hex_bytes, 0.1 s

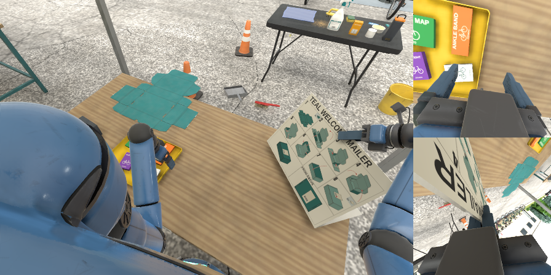R 465 532 431, -47 69 55, -87 -48 -14, 7. L -187 716 450, 11 98 18, 87 -1 -49, 94. Base. Head 32 51. Camera 1627, 0 78 62, 100 0 0

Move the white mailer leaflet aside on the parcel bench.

7C96C474789176F8B4FFF800800800800800800000800800800800800
